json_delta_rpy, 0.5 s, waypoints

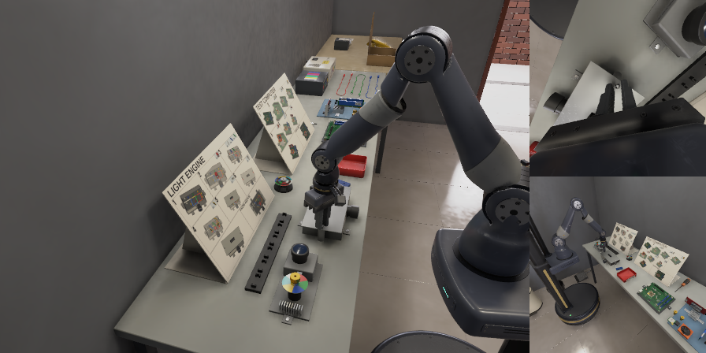R 454 -159 63, 0 0 -100, 73 68 1, 15. Base. Camera 508 721 771, 11 -84 -53, -99 -11 -2

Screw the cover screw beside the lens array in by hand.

{"arm": {"position": {"x": -0.5, "y": 0.0, "z": -0.4}, "rotation": {"roll": 0.0, "pitch": 0.1, "yaw": 0.2}, "grip": 0.02}, "base": {"forward": -0.1, "left": 0.1, "turn_left": 0.0}}
